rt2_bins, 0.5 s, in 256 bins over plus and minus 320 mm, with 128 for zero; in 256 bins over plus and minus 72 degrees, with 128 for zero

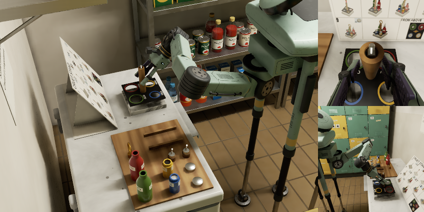R 647 -264 133, 71 -1 -71, 0 -100 1, 46. Camera 982 1162 1181, -21 -74 -64, -95 31 -4

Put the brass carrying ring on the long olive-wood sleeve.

0 111 135 142 129 140 101 166
